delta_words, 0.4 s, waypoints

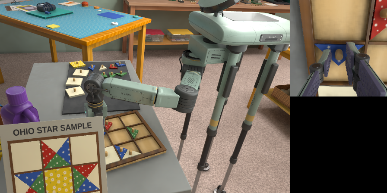R -164 700 791, 0 100 0, 89 0 46, 24. Base. Camera 750, 4 53 85, 100 -7 0

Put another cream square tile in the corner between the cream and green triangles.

R left 11 up 35 away 22 B500500500
